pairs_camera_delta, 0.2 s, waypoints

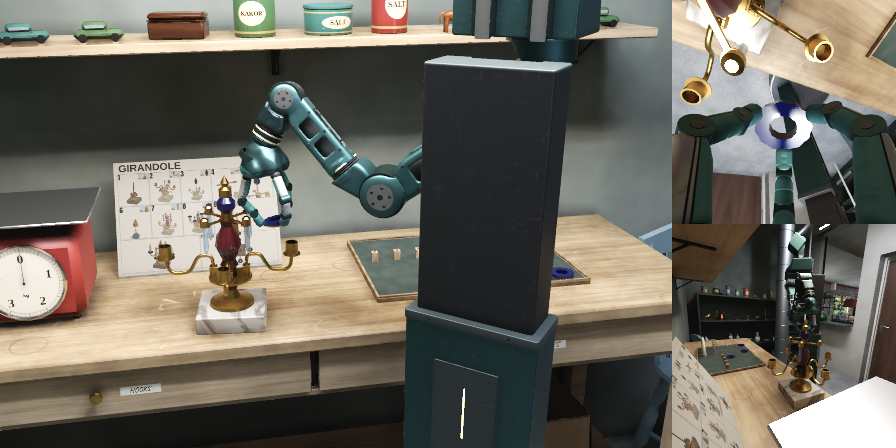R -123 -15 1505, 18 94 29, 98 -18 -2, 49, tips 0 -33 153, 28 16 152, -29 17 152. Base. Camera 761, -1 -94 -34

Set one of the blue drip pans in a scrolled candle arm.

position x=-52 y=+17 z=-35 rotation rx=+1.3 ry=-6.6 rz=+3.6 grip=-14 thumb thumb_x=+0 thumb_y=+14 thumb_z=-5 index index_x=-16 index_y=-11 index_z=-6 middle middle_x=+15 middle_y=-10 middle_z=-6 | base forward=+0 left=+0 turn_left=+0.0
